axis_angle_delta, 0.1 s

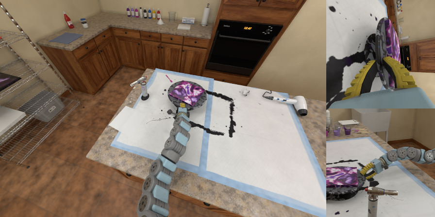R 867 60 989, 92 15 -37, 36 6 93, 13. Camera 293 23 1665, 60 18 -78, 30 -96 0

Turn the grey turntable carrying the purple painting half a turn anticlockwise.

position: 0.0 -2.8 -0.2; rotation: -0.03 0.05 1.00 8.5; gripper: 0.9
